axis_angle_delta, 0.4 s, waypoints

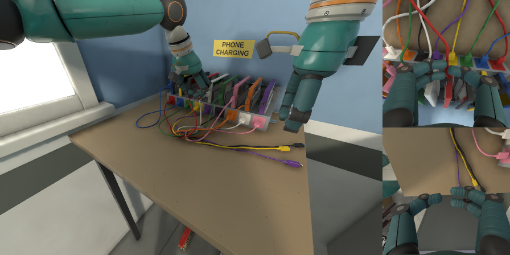R 457 -7 123, 0 0 -100, 100 -6 0, 14, tips 0 -16 129, 12 15 131, -12 15 130. L 604 251 88, 37 -10 -93, 7 99 -8, 1, tips 0 11 130, 12 -7 130, -12 -8 130. Base. Head 29 32. Camera 187 43 252, 74 40 -53, 48 -88 0

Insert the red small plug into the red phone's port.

right position: 0.0 0.0 0.0; gripper: 1.3; thumb: 0.0 0.0 0.0; index: 0.0 0.0 0.0; middle: 0.0 0.0 0.0
left position: 1.1 0.7 0.1; rotation: 0.88 -0.43 -0.21 2.3; gripper: 0.0; thumb: 0.0 -2.0 -1.6; index: 0.0 1.7 -1.1; middle: 0.0 1.8 -1.1
base: 0.0 0.0 0.0
